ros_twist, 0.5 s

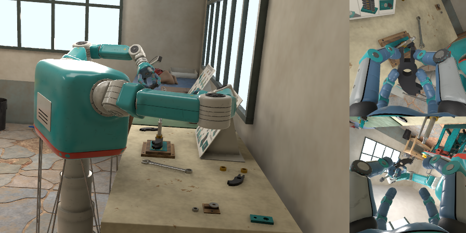R 413 -142 237, -3 94 -35, -93 10 35, 62, tips 0 -39 123, 37 0 123, 0 37 123, -37 0 123. L 403 160 261, 1 -80 -59, -8 -59 80, 35, tips 0 20 122, 22 0 122, 0 -29 123, -28 0 122. Base. Camera -467 -1391 549, 53 82 -23, 85 -53 8

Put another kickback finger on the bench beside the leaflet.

right_twist: {linear: {x: -0.041, y: 0.115, z: 0.019}, angular: {x: 0.60, y: -0.09, z: -0.04}}
right_gripper: {position: 0.066}
right_thumb: {thumb_x: 0.000, thumb_y: 0.000, thumb_z: 0.000}
right_index: {index_x: 0.000, index_y: 0.000, index_z: 0.000}
right_middle: {middle_x: 0.000, middle_y: 0.000, middle_z: 0.000}
right_ring: {ring_x: 0.000, ring_y: 0.000, ring_z: 0.000}
left_twist: {linear: {x: 0.040, y: -0.165, z: 0.033}, angular: {x: -0.71, y: -0.22, z: -0.09}}
left_gripper: {position: 0.021}
left_thumb: {thumb_x: 0.000, thumb_y: 0.000, thumb_z: 0.000}
left_index: {index_x: 0.000, index_y: 0.000, index_z: 0.000}
left_middle: {middle_x: 0.000, middle_y: -0.002, middle_z: 0.002}
left_ring: {ring_x: 0.000, ring_y: 0.000, ring_z: 0.000}
cmd_vel: {linear: {x: 0.000, y: 0.000}, angular: {z: 0.000}}
